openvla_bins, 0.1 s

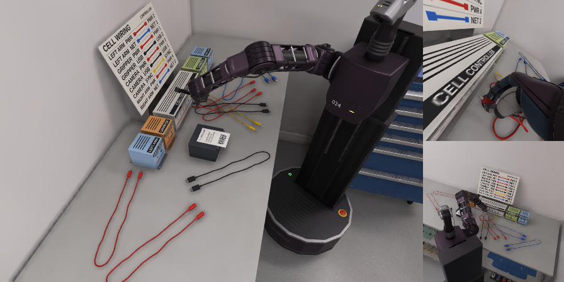R -72 -161 1206, -19 62 76, 28 -71 65, 7, tips 13 29 104, 20 49 105, 6 49 105, -9 35 47, -18 36 43. Base. Camera 831, 0 -68 -73

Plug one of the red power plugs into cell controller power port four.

125 127 129 128 128 128 0 128 128 128 128 128 128 128 128 128 128 128 128 128 128 128 128 128 128
